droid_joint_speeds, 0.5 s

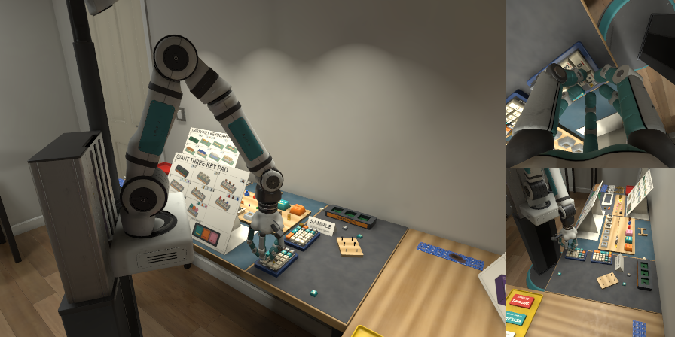R joints 4 13 138 -3 32 -129, 393 -31 62, -5 -3 -100, -60 80 1, 27, tips 0 -22 147, 20 -6 146, 13 18 147, -12 17 146, -21 -7 147. Torso joints 667. Base. Camera 135 -813 644, 26 90 -34, 96 -28 -2

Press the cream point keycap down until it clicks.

[0.00, -0.12, -0.01, 0.01, 0.12, -0.01, 0.83, 0.000, 0.000, 0.000, 0.000, 0.000, 0.000, 0.000, 0.000, 0.000, 0.000, 0.000, 0.000, 0.000, 0.000, 0.000, 0.000, 0.000, 0.000, 0.000]
